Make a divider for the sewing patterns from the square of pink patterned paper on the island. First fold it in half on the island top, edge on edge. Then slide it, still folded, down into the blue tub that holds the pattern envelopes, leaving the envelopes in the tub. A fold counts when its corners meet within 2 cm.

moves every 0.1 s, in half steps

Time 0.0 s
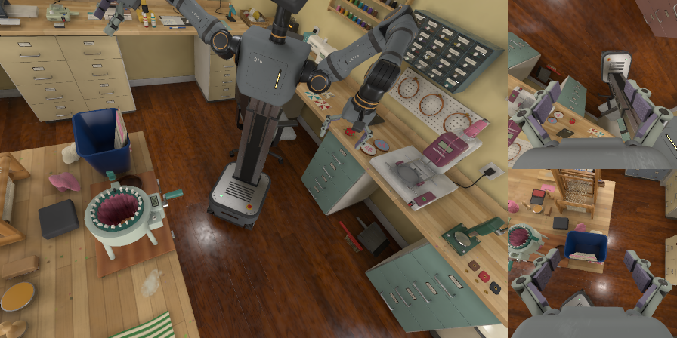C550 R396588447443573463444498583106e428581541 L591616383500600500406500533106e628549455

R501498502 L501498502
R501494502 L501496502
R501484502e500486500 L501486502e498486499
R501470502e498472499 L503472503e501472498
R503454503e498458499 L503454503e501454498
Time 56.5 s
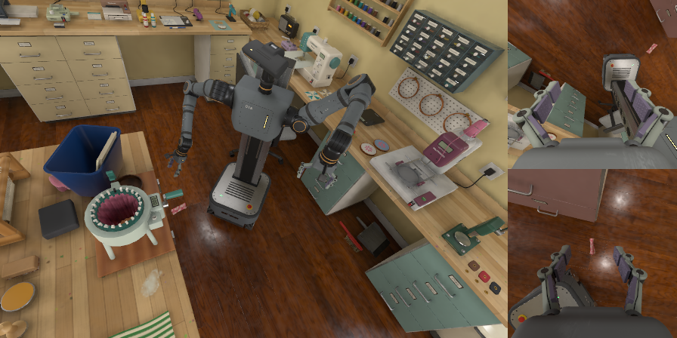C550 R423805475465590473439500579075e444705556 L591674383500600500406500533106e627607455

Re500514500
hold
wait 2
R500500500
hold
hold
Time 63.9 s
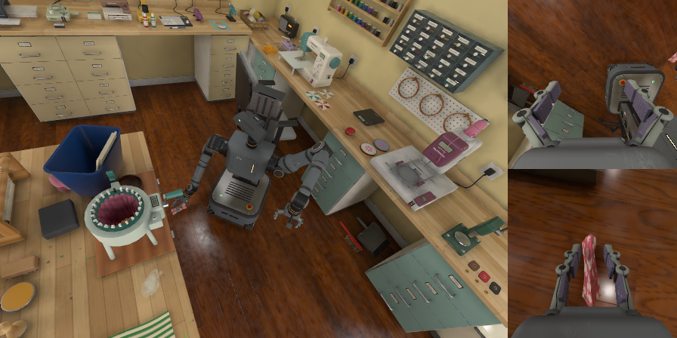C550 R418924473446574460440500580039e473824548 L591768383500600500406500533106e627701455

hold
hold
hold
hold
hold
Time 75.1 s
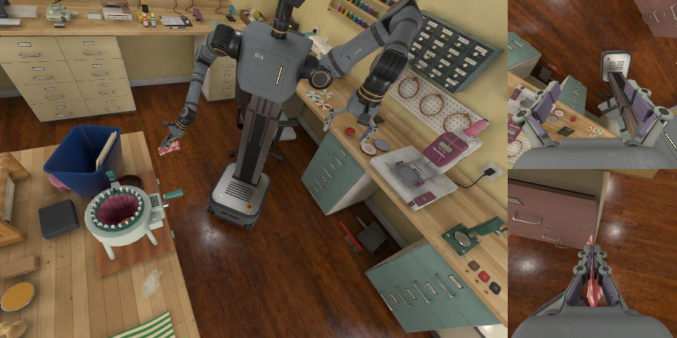C550 R418745473446574460440500580001e461653559 L591609383500600500406500533106e626543455

R502444501e501446498 L501444502e501444498
R500444500e500444500 L501444502e500444500
R499444502e500444500 L501444502e500444500
R499442502e498442499 L501442502e500444500
R501442502e500442500 L501442502e500444500
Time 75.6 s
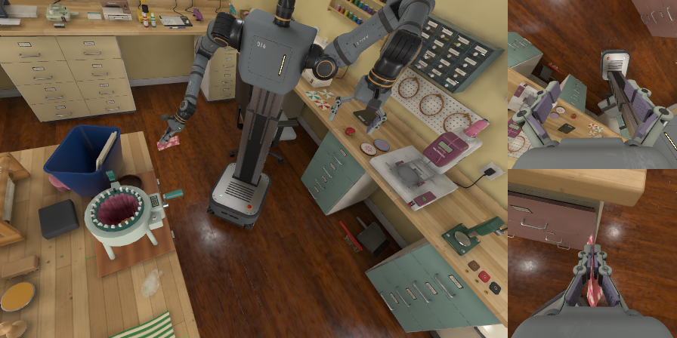C550 R418734472446574460440500580001e461643559 L591598383500600500406500533106e626532455

R501444502e500444500 L501442502e500444500
R501444502e500446500 L501444502e500446500
R502444501e500446500 L501444502e500446500
R502444501e498444499 L501444502e500446500
R502446501e500446500 L501446502e502446501
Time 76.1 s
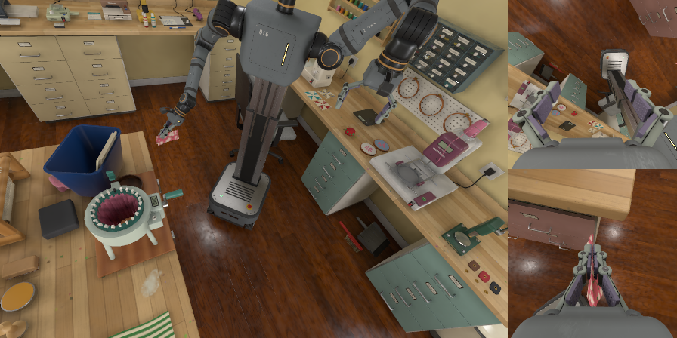C550 R418724472446574460440500580001e461632559 L591588383500600500406500533106e626522455

R499448502e502448499 L501448502e502446499
R499454502e507452496 L501454504e505448497
R499460502e510458495 L501462504e506454495
R501470502e507468496 L501470502e505464497
R501480502e502480499 L501480502e502478499
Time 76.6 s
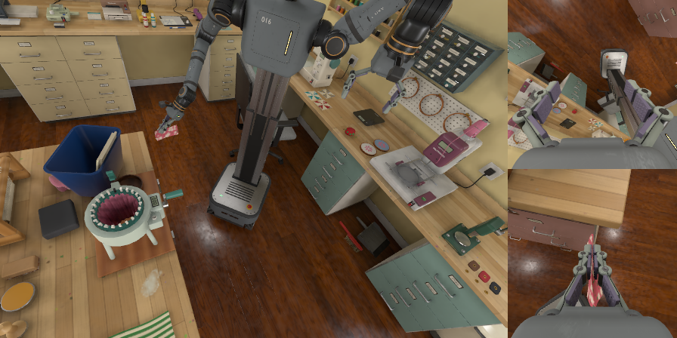C550 R418715472446574460440500580001e462623558 L591579383500600500406500533106e627512455

hold
hold
hold
hold
hold
R484470491509504505500
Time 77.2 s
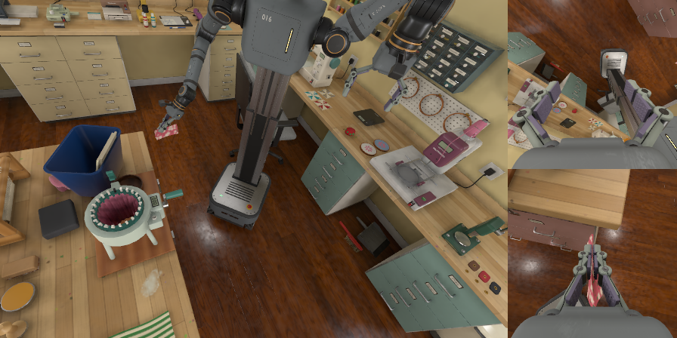C550 R418714472446574460440500580001e462622558 L591578383500600500406500533106e627511455

R467444479520510510500
R449434470531514516500
R436446464538516520500
R426466461539516524500
R421482459540516525500
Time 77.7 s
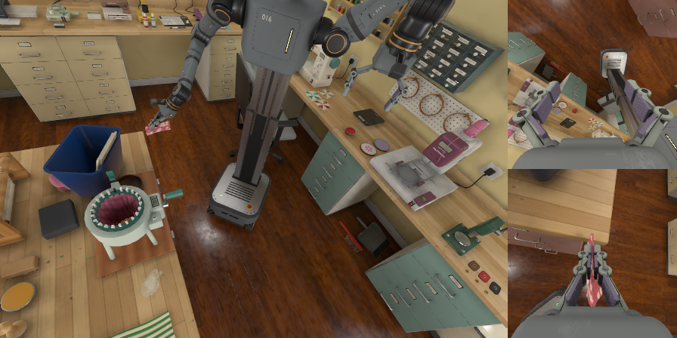C550 R408705467437574478447480582001e458626551 L591578383500600500406500533106e627511455

R419490458540516527500 L503498503
R418496460540516527500
R421504463540514527500
R428514469540510525500
R440528477541506523500
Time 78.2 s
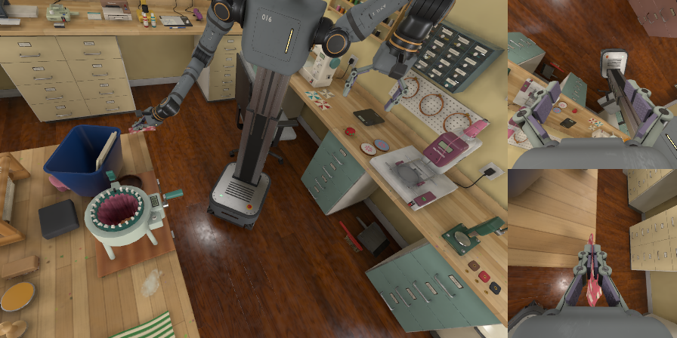C550 R392705460424565503461450578001e462641530 L591578383500600500406500533106e627511455

R455538484540504521500
R474542484535502517500
R491540481529500515500
R503528482520498510500
hold
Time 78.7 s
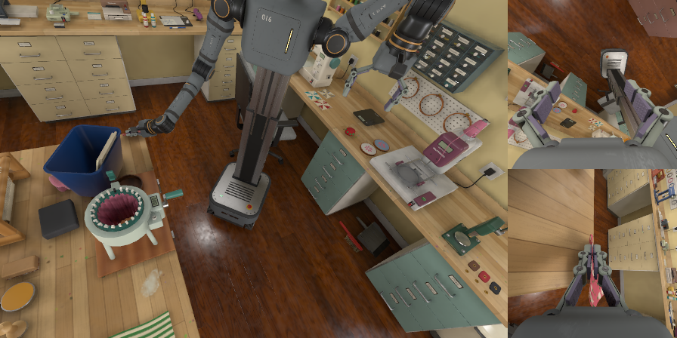C550 R386713456417553518470430565001e466645510 L591578383500600500406500533106e628511455

hold
hold
hold
hold
hold
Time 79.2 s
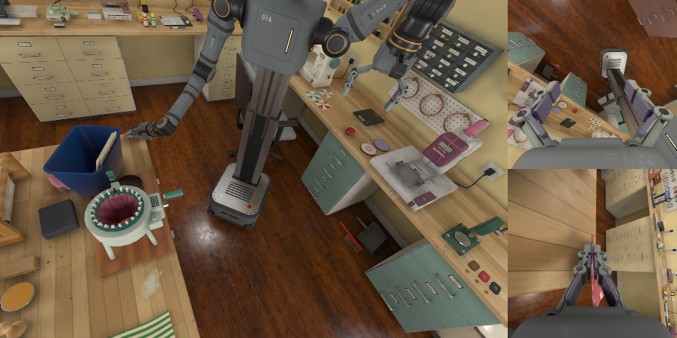C550 R386714455417552519470429563001e467646509 L591578383500600500406500533106e628511455

hold
R501498502500500500521
hold
hold
hold
hold
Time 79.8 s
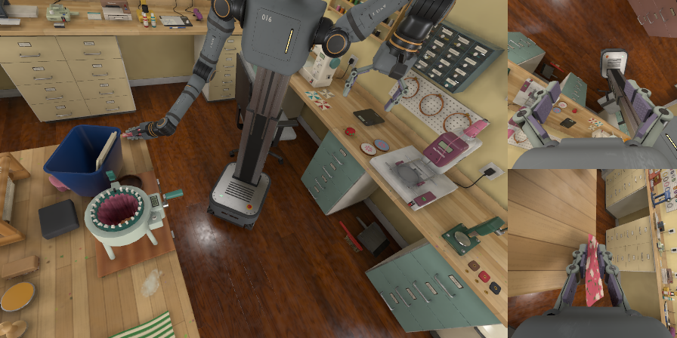C550 R386714456417552519470429563023e467646509 L591578383500600500406500533106e628511455

hold
hold
R506498487
R516496467
R522490455495500496500
R524484455487500494500
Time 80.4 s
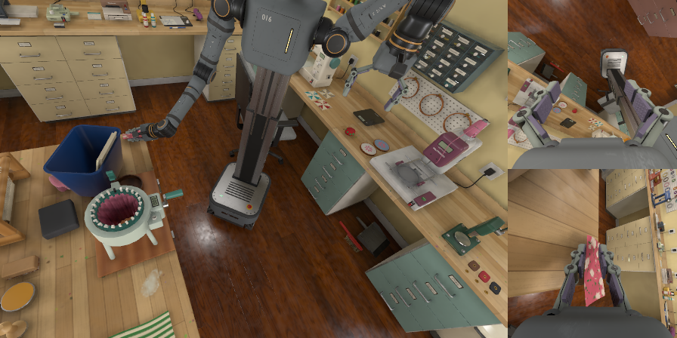C550 R388713452417552519469429563023e468646506 L591578383500600500406500533106e628511455

R522480463480500490500
R518480468476500489500
R511482476480500490500
hold
hold
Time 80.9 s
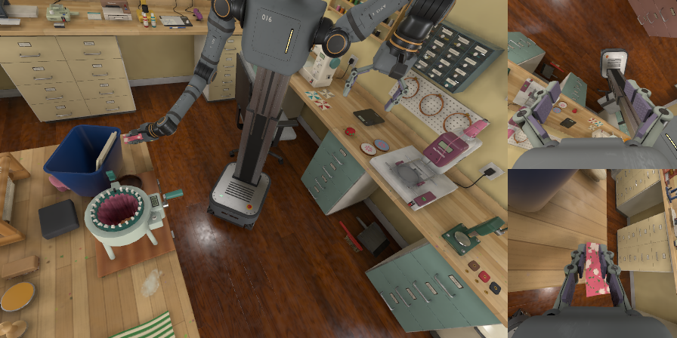C550 R391710445420559512465439571023e468646507 L591578383500600500406500533106e628511455

hold
R502498501
hold
R501498502498500499495
R503498509492502493500
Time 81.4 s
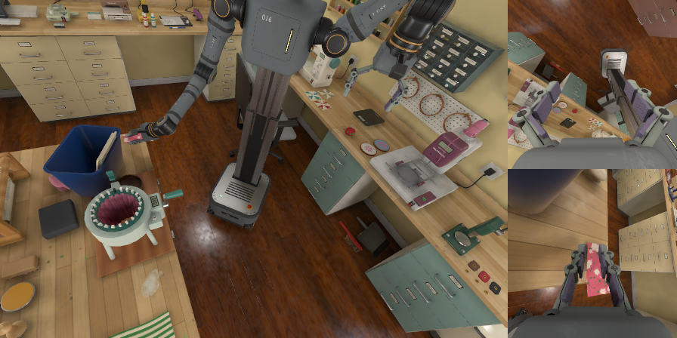C550 R391710445420560511465440572023e468646508 L591578383500600500406500533106e628511455

R507498517480504483491
R511496524472504475500
R513494527466504469484
R514494529464504466500
R516494528463504464500
